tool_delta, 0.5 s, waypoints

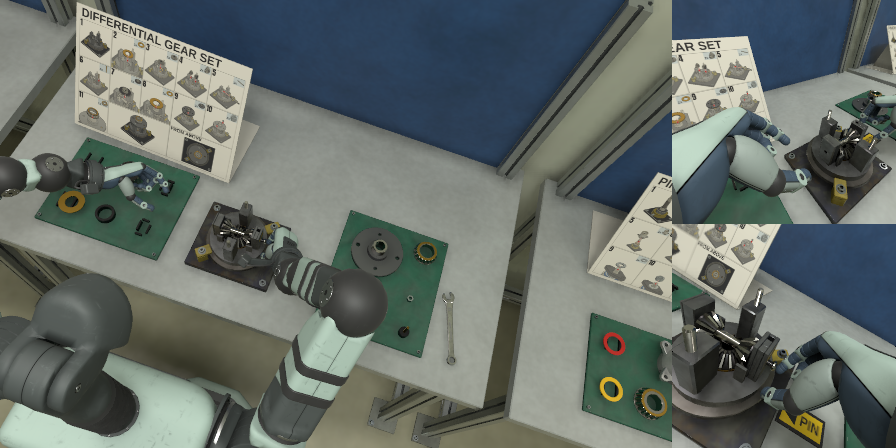R -9 1090 461, -40 90 14, 31 -1 95, 12, tips 12 22 104, 12 57 105, 6 36 62, -8 34 55. L -237 995 521, 66 67 -35, -47 0 -88, 22, tips 12 -15 104, 13 -63 105, 5 -37 62, -8 -34 56. Base. Camera 2039, 12 89 43, 99 -13 0

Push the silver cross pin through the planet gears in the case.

R514500506500499500499t500500500i500501500m500499499r500500500 L501500500t500500500i500499500m500500500r500500501 B500500500
